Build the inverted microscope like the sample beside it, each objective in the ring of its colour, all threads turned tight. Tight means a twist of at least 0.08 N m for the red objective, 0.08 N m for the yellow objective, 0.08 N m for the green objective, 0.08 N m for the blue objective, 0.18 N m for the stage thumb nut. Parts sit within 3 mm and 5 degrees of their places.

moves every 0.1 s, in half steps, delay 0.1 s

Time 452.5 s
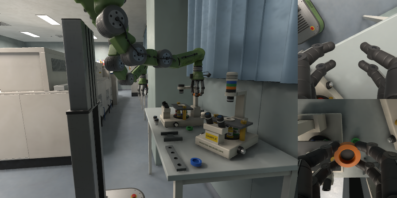C510 R579535513501600500511500401024t519481646i518520646m482521646r482480646e515482468 L485551611500600500540500592042t519529646i518471646m482471646r482529647e455513544

R441408570i501479492m501478491r501521492
R440416573500502500500i501479492m501478491r501521492
R436440576i501479492m501478491r501521492
R438466573500500500500i501479492m501478491r501521492
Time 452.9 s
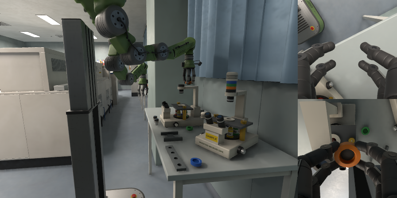C510 R569518525501600500511500401024t519481646i518520646m482521646r482480646e510472476 L485551611500600500540500592042t519529646i518471646m482471646r482529647e455513544

R455502549i502479492m502478491r502521492
R478524522i502479492m502478491r502521492
R492522503i502479492m502478491r502521492
R499506496i502479492m502478491r502521492
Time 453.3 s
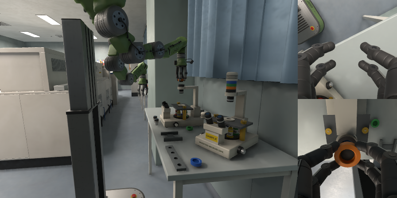C510 R558514538502600500510500401024t519481646i518520646m482521646r482480646e507471483 L485551611500600500540500592042t519529646i518471646m482471646r482529647e455513544

Ri502479492m502478491r502521492
Ri502479492m502478491r502521492
Ri502479492m502478491r502521492
R499502498i502479492m502478491r502521492
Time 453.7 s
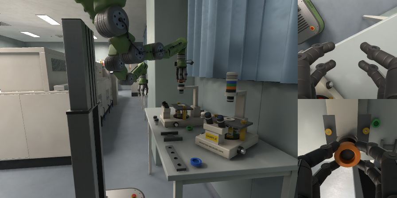C510 R558516539501600500510500401024t519481646i518520646m482521646r482480646e507472483 L485551611500600500540500592042t519529646i518471646m482471646r482529647e455513544

R501506497501500497500i502479492m502478491r502521492
R503510495i502479492m502478491r502521492
R501510496i502479492m502478491r502521492
R499508496i502479492m502478491r502521492
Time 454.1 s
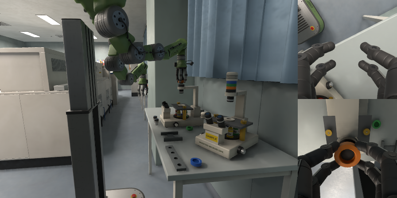C510 R559518539502600501510500401024t519481646i518520646m482521646r482480646e506473482 L485551611500600500540500592042t519529646i518471646m482471646r482529647e455513544

R499508496i502479492m502478491r502521492
R499510498i502479492m502478491r502521492
R499508498i502479492m502478491r502521492
R499510496i502479492m502478491r502521492
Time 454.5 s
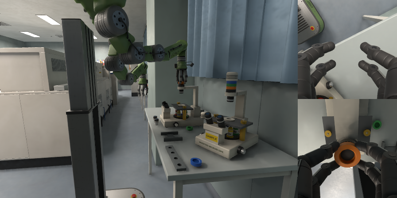C510 R559520539503600501510501401024t519481646i518520646m482521646r482480646e507474482 L485551611500600500540500592042t519529646i518471646m482471646r482529647e455513544

R501504497i502479492m502478491r502521492
Ri502479492m502478491r502521492
R499504496i502479492m502478491r502521492
R499504496i502479492m502478491r502521492
Ri502479492m502478491r502521492
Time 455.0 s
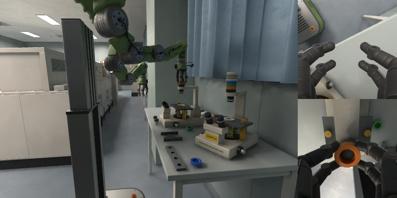C510 R559521539503600501510501401024t519481646i518520646m482521646r482480646e507475482 L485551611500600500540500592042t519529646i518471646m482471646r482529647e455513544

Rt499510497i501486496m501485495r501514496
R501502496t500502499i500497499m500496499r500503499
Rt500499500i500501500m500501500r500499500
Rt500499500i500501500m500501500r500499500
R499494498t500499500i500501500m500502500r500499500
R499476496t500498500i500502500m500502500r500498500
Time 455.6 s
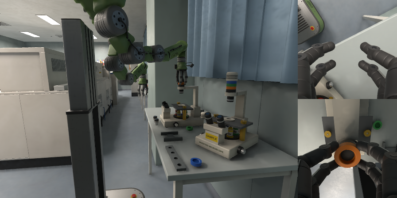C510 R559521539502600501510501401028t519479646i518522646m482523646r482477646e507475482 L485551611500600500540500592042t519529646i518471646m482471646r482529647e455513544

R500456487500504500500t500492500i500507500m500506500r500493500
R504446461502512499500t499485500i500514500m500513500r500486500
R511456431504524501500t499489500i500511500m500510500r500489500
R521498405504538501500i500506500m500506500r500494500
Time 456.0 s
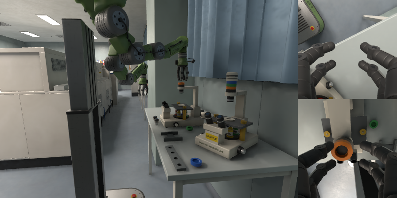C510 R560513534503600502504502400048t519467647i518532646m482532647r482468646e507472480 L485552611500600500540500592042t519529646i518471646m482471646r482529647e455513544

R527544396503550503500r500499500
R522586408503558503500
R514608428503562503500
R503620440501564504500
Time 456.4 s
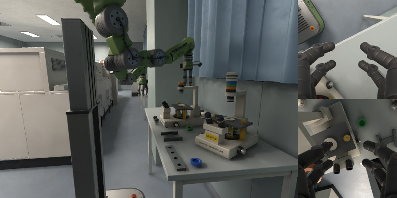C510 R566524515503600504467505406054t518465646i518535646m482535647r482465646e506482468 L485551611500600500540500592042t519529646i518471646m482471646r482529647e455513544

R495622447499566504500
R493624452499566504500
R495626460499562503500
R498628467499556503500
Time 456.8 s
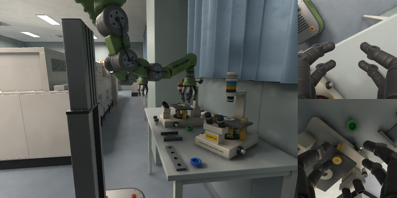C510 R566550505501600504428503431054t518465646i518535646m482535647r482465646e503501460 L485551611500600500540500592042t519529646i518471646m482471646r482529647e455513544

R501630477498552501500
R503626484496542501500
R503614491496530499500
R501586496497518499500
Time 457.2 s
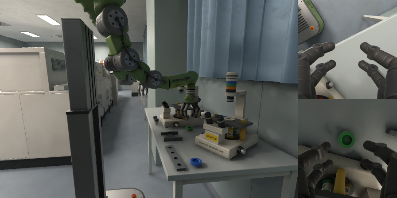C510 R566574500500600501410500457054t518465646i518535646m482535647r482465646e501510457 L485551611500600500540500592042t519529646i518471646m482471646r482529647e455513544

R497554499
R497522499
hold
hold
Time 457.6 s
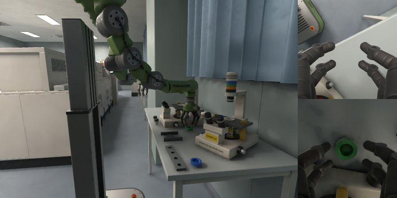C510 R566588500500600500407499465054t518465646i518535646m482535647r482465646e502511458 L485551611500600500540500592042t519529646i518471646m482471646r482529647e455513544

hold
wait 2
R502498499
hold
R500498500
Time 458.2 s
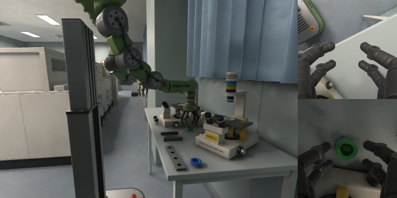C510 R566587500500600500407500464054t518465646i518535646m482535647r482465646e502511458 L485551611500600500540500592042t519529646i518471646m482471646r482529647e455513544

hold
hold
R497512499t500501500i500499500m500499500r500501500
R496524501t500505500i500496500m500495500r500505500
R496530501
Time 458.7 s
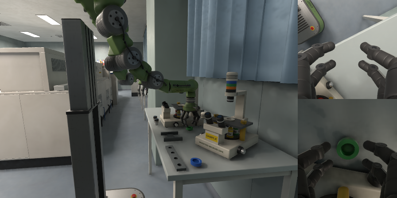C510 R567588500500600500407500464054t518465646i518535646m482535647r482465646e503511459 L485551611500600500540500592042t519529646i518471646m482471646r482529647e455513544

R500526500t500505500i500495500m500495500r500505500
R497518497t500505500i500496500m500495500r500505500
Rt500505500i500496500m500495500r500505500
Rt500505500i500496500m500495500r500505500
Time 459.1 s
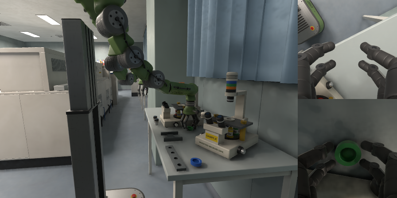C510 R567594501500600500407500464043t518471646i518530646m482529647r482471646e504510460 L485551611500600500540500592042t519529646i518471646m482471646r482529647e455513544

Rt500505500i500496500m500495500r500505500
Rt500505500i500496500m500495500r500504500
R499498498t500505500i500496500m500495500r500504500
Rt500499500i500501500m500499500r500504500
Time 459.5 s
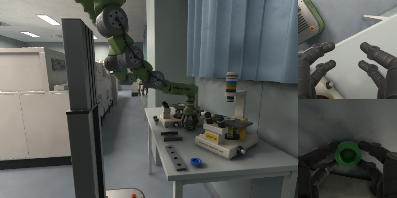C510 R566594501500600500407500464033t518477647i518526646m482524647r482476646e504511460 L485551611500600500540500592042t519529646i518471646m482471646r482529647e455513544

Ri500501500r500504500
Rt500501500i500499500m500499500r500500501
Rt500508498i500491498m500490497r500508498
Rt500512497i500485496m500485495r500513495
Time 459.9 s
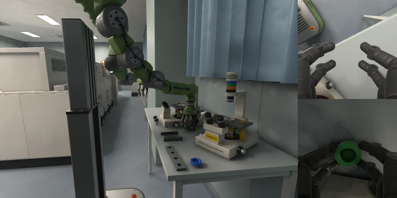C510 R567594501500600500407500464034t518476647i518526647m482524647r482479647e504511460 L485551611500600500540500592042t519529646i518471646m482471646r482529647e455513544

Rt500512496i500484495m500483494r500515494
Rt500512496i500484495
R497500497i500484495
hold
